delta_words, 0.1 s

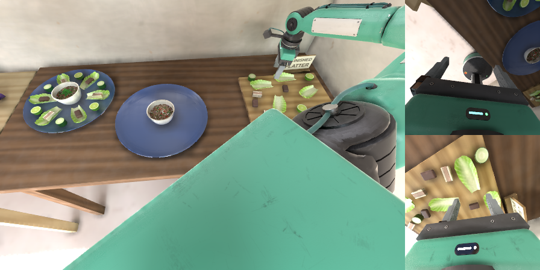R 327 523 662, -2 100 5, 17 -5 98, 64. L -513 293 224, 0 100 0, 76 0 64, 110. Head -40 58. Camera 643, 0 85 53, 100 0 0

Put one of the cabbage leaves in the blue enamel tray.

R left 11 down 10 away 1 tipnear 1 ccw 6 tipright 1 L right 0 tipaway 0
